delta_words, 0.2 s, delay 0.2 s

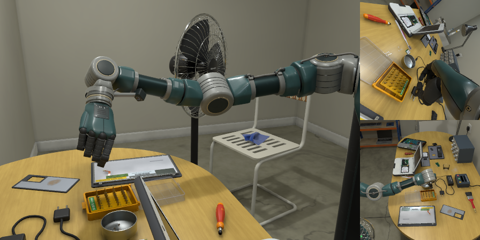R -188 308 669, -25 96 -14, 37 -4 -93, 0, tips 18 38 106, 19 57 108, 7 44 74, -10 40 66, -21 39 60. Camera 413, 0 29 96, 100 0 0

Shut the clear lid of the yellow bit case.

R left 33 down 47 near 13 tipnear 4 tipleft 10t500500500i500499500m500500500r500501500l500500500
